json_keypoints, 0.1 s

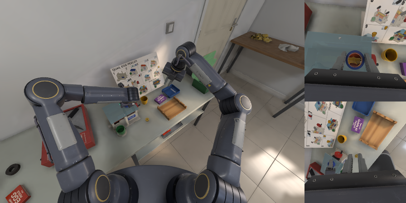R 581 -90 1094, 17 24 -95, -35 -89 -29, 13. L 550 176 950, 46 34 -82, 59 -81 0, 48. Base. Camera 51 0 1557, 64 0 -77, 0 -100 0
{"right": {"points": [560.5, -119.1, 1208.0, 587.3, -74.8, 1098.4, 575.5, -104.6, 1088.7]}, "left": {"points": [494.5, 135.8, 1048.4, 569.8, 148.4, 949.7, 529.5, 203.6, 949.7]}, "base": [0.0, 0.0, 0.000]}

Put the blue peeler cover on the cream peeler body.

{"right": {"points": [560.5, -118.9, 1208.0, 587.4, -74.7, 1098.4, 575.6, -104.4, 1088.7]}, "left": {"points": [494.6, 135.5, 1042.5, 566.9, 152.4, 943.8, 532.4, 199.6, 944.0]}}
